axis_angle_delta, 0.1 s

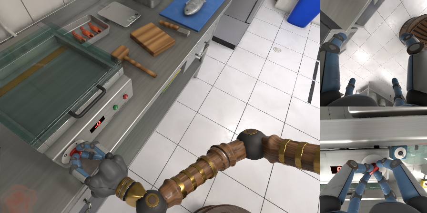R 851 44 957, 98 0 -20, 15 68 72, 6, tips 0 -14 174, 26 -2 180, 1 12 172, -25 1 179. L 608 632 1160, 0 0 -100, 0 -100 0, 195, tips 0 110 179, 110 0 179, 0 -110 179, -110 0 179. Camera 586 64 1555, 21 -47 -86, -85 -53 8

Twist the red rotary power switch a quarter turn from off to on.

right position: -0.6 0.0 0.0; rotation: 0.73 0.55 -0.41 0.3; gripper: 0.8; thumb: 0.0 -0.2 -0.1; index: 0.0 0.0 -0.1; middle: 0.0 0.0 -0.1; ring: -0.1 0.0 0.0
left position: -0.1 0.0 0.0; rotation: 0.65 -0.76 -0.05 0.1
